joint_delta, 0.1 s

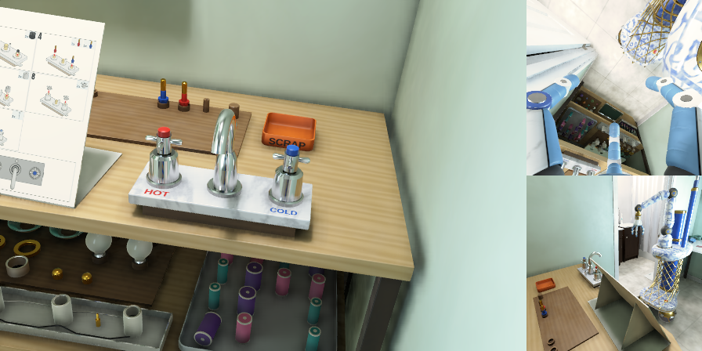R joints 45 -7 -1 125 0 62 -136, 267 -213 1059, 0 0 -100, 0 100 0, 104, tips 0 -63 147, 50 29 147, -50 29 147. Torso joints 533. Base. Camera 203 -101 1372, 85 -7 -52, -2 -99 10

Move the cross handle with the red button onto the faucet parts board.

R500503500504500493500482t500508500i490494500m510494500 T513
